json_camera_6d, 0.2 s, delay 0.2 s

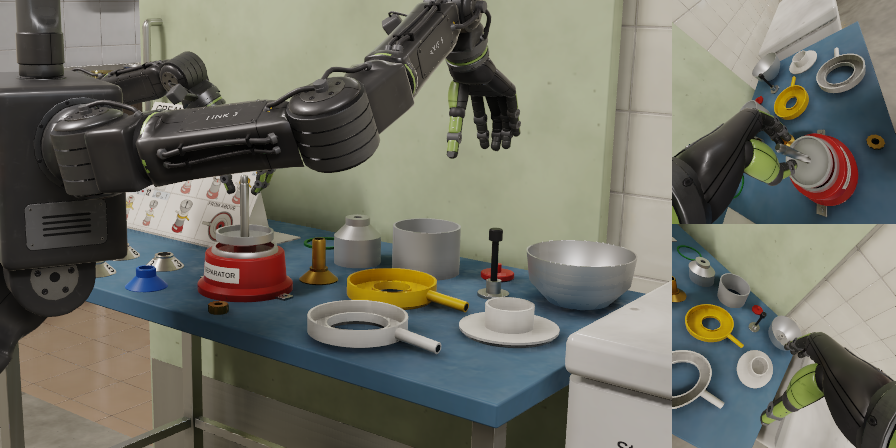R 194 -113 1483, -1 98 21, 55 -17 82, 96, tips 15 -12 123, 21 106 124, 4 106 125, -13 107 122, -28 104 102. L -162 -66 1810, 2 98 21, -99 -2 16, 29, tips 15 -25 124, 24 -69 125, 6 -69 125, -10 -40 59, -22 -39 53. Base. Camera 524, 1 -98 -22
{"right": {"position": [0.194, -0.113, 1.483], "rotation": [-0.837, -0.129, 0.532, 0.547, -0.170, 0.819], "gripper": 0.096, "thumb": [0.015, -0.012, 0.123], "index": [0.021, 0.106, 0.124], "middle": [0.004, 0.106, 0.125], "ring": [-0.013, 0.107, 0.122], "little": [-0.028, 0.104, 0.102]}, "left": {"position": [-0.162, -0.066, 1.810], "rotation": [-0.159, 0.207, -0.965, -0.987, -0.016, 0.159], "gripper": 0.029, "thumb": [0.015, -0.025, 0.124], "index": [0.024, -0.069, 0.125], "middle": [0.006, -0.069, 0.125], "ring": [-0.010, -0.040, 0.059], "little": [-0.022, -0.039, 0.053]}, "base": [0.000, 0.000, 0.000]}

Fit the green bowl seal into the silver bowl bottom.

{"right": {"position": [0.194, -0.113, 1.483], "rotation": [-0.837, -0.129, 0.532, 0.547, -0.170, 0.820], "gripper": 0.096, "thumb": [0.015, -0.012, 0.123], "index": [0.021, 0.106, 0.124], "middle": [0.004, 0.106, 0.125], "ring": [-0.013, 0.107, 0.122], "little": [-0.028, 0.104, 0.102]}, "left": {"position": [-0.162, -0.121, 1.797], "rotation": [-0.160, 0.207, -0.965, -0.987, -0.016, 0.160], "gripper": 0.031, "thumb": [0.015, -0.024, 0.124], "index": [0.024, -0.070, 0.125], "middle": [0.006, -0.070, 0.125], "ring": [-0.010, -0.040, 0.064], "little": [-0.021, -0.040, 0.059]}, "base": [0.000, 0.000, 0.000]}
